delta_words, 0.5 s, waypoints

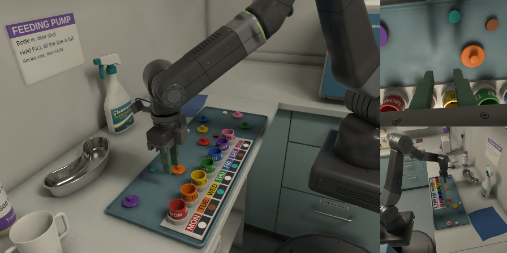R -68 427 568, 0 100 -1, 43 1 90, 27. Camera 1371, -2 49 87, 100 5 0

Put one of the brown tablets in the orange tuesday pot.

R left 18 down 20 away 97 tipaway 0
